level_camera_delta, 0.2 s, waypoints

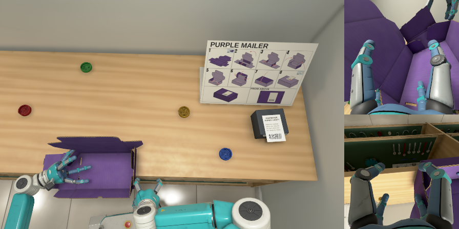R -87 947 36, -8 89 44, -65 -38 66, 92, tips 0 -53 123, 53 0 123, 0 52 123, -52 0 123. L -348 950 137, 92 -1 39, 39 -13 -91, 126, tips 0 74 122, 74 0 122, 0 -74 122, -67 0 127. Base. Camera 1845, 1 94 34, 100 -1 0

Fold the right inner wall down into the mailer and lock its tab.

R495487498502493498501t500500500i500500500m500502500r500500500 L499509498498500502493t500500500i500500500m500506502r474500481 B500500500
